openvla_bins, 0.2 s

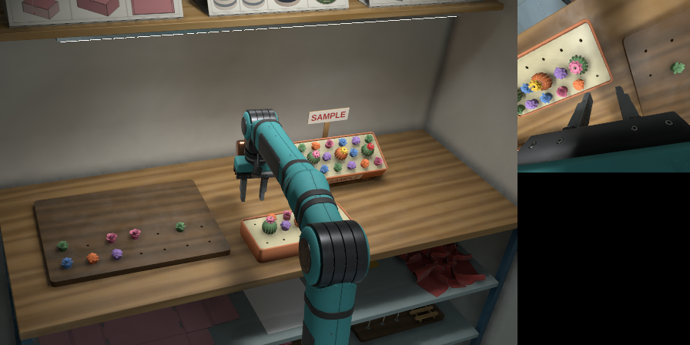R -18 65 1854, -10 84 54, -97 5 -24, 43. Base. Camera 1190, 10 -84 -54

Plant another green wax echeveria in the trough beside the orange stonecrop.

91 134 126 128 128 128 99 128 128 128
